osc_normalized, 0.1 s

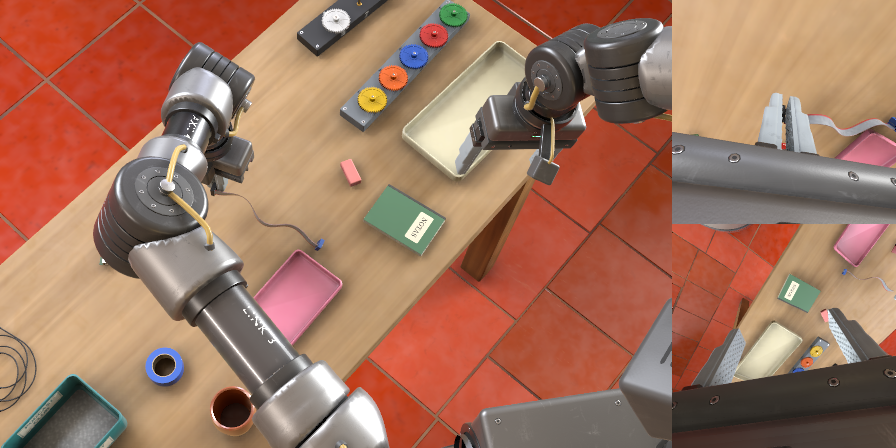R 463 48 298, 1 17 -98, 2 98 17, 89. L 608 406 63, 1 0 -100, -50 -87 0, 6. Camera -38 358 1314, 40 -9 -91, -15 -99 2

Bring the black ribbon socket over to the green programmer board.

[0.020, 0.085, -0.048, 0.140, -0.007, -0.021, -0.02, -0.008, -0.038, 0.114, -0.020, 0.017, 0.077, 1.00]
